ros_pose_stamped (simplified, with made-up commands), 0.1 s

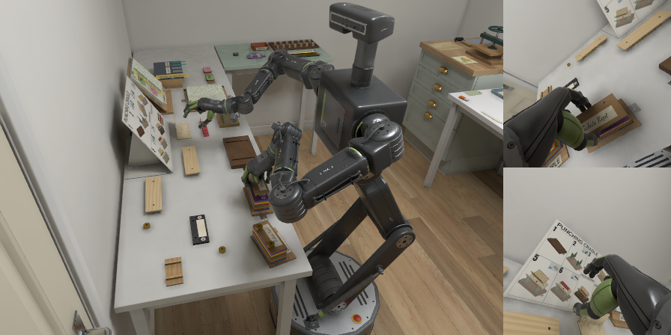R 525 -380 175, 65 -19 -74, 70 -22 67, 60, tips 15 9 125, 24 84 126, 6 84 125, -10 40 66, -21 39 60. L 339 -20 97, -5 -3 -100, -100 1 5, 51, tips 15 -14 125, 24 -79 126, 7 -79 125, -10 -42 59, -22 -40 53. Base. Camera 602 979 927, -19 -78 -60, -97 23 1
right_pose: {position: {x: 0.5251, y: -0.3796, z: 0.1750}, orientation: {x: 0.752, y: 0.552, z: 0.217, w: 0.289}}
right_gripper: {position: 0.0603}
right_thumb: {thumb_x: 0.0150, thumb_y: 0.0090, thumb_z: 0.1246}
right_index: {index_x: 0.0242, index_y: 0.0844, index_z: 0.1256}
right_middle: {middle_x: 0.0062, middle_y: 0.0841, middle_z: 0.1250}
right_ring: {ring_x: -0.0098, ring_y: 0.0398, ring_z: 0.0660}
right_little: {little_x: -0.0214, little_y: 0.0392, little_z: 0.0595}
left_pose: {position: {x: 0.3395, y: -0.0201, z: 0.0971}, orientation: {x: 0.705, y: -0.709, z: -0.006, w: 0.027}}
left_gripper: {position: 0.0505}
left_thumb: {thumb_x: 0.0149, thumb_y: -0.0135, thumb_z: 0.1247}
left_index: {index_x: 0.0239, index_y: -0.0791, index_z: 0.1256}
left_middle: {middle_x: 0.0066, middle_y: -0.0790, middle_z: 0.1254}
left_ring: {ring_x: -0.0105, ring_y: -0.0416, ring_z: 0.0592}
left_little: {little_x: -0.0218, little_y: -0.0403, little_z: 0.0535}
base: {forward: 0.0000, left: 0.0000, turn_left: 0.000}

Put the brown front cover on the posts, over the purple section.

right_pose: {position: {x: 0.5252, y: -0.3788, z: 0.1754}, orientation: {x: 0.752, y: 0.552, z: 0.217, w: 0.289}}
right_gripper: {position: 0.0608}
right_thumb: {thumb_x: 0.0143, thumb_y: 0.0083, thumb_z: 0.1246}
right_index: {index_x: 0.0241, index_y: 0.0841, index_z: 0.1256}
right_middle: {middle_x: 0.0062, middle_y: 0.0843, middle_z: 0.1250}
right_ring: {ring_x: -0.0098, ring_y: 0.0399, ring_z: 0.0655}
right_little: {little_x: -0.0212, little_y: 0.0393, little_z: 0.0596}
left_pose: {position: {x: 0.3397, y: -0.0197, z: 0.0932}, orientation: {x: 0.705, y: -0.709, z: -0.006, w: 0.028}}
left_gripper: {position: 0.0355}
left_thumb: {thumb_x: 0.0150, thumb_y: -0.0200, thumb_z: 0.1243}
left_index: {index_x: 0.0237, index_y: -0.0769, index_z: 0.1254}
left_middle: {middle_x: 0.0065, middle_y: -0.0754, middle_z: 0.1247}
left_ring: {ring_x: -0.0106, ring_y: -0.0417, ring_z: 0.0591}
left_little: {little_x: -0.0216, little_y: -0.0403, little_z: 0.0533}
base: {forward: 0.0000, left: -0.0002, turn_left: 0.000}
